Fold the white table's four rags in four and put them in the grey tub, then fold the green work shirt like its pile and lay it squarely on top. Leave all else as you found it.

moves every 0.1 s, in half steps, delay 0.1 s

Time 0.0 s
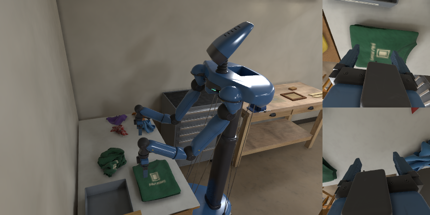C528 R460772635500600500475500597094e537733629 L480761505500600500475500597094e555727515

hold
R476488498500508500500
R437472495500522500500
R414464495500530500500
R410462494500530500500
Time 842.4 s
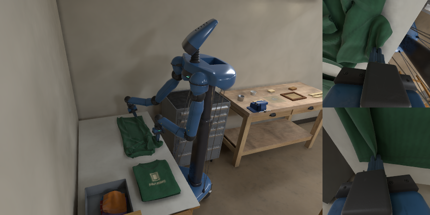C528 R441798742534594508409535477004e495729709 L501794636498600499590502543003e566745589

L490474497500502497500
hold
L500496500
hold
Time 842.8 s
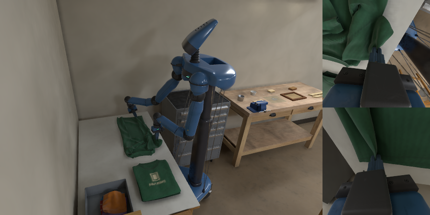C528 R441798742534594508409535477004e495729709 L500790635500600499591500542003e564745590

hold
hold
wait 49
L485478493501504498500
L469458488503508500500
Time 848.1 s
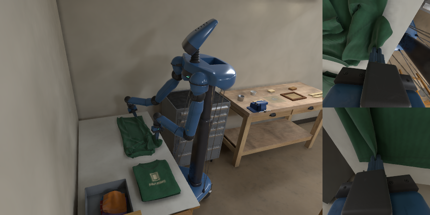C528 R441798742534594508409535477004e495729709 L500789635500600499591500542003e564745590

L460454486502510501500
L460460486500512500500
L457468486500510500500
L456478485500510500500
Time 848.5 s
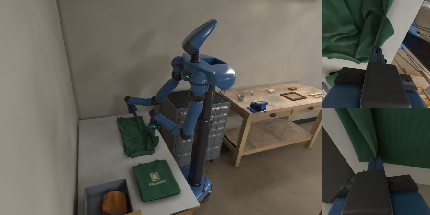C528 R441798742534594508409535477004e495729709 L491780632500600501594500534003e558744593

L453486485501510498500
L450492485501508498500
L449494484498508499500
L447496483498508499500
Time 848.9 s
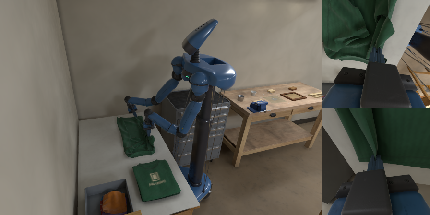C528 R441798742534594508409535477004e495729709 L480777629502600501596498528003e550742595

L446496484501508498500
L447498486501508498500
L449500484502506494500
L450504485502506491500
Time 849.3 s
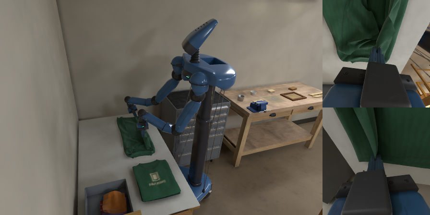C528 R441798742534594508409535477004e495729709 L468777625504600501597496522003e540739597

L452510487503506490500
L454518486504504488500
L454522486503504487500
L459524487504504488500
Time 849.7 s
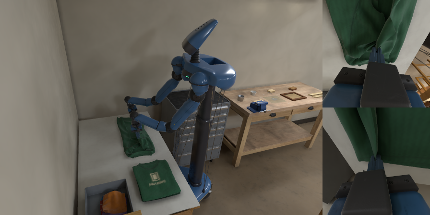C528 R441798742534594508409535477004e495729709 L457780622513599504597486518003e528734598

L475514493
hold
hold
hold
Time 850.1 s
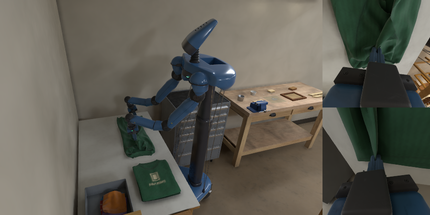C528 R441798742534594508409535477004e495729709 L453783621517598505597482516003e520729598

hold
L500500500
hold
hold
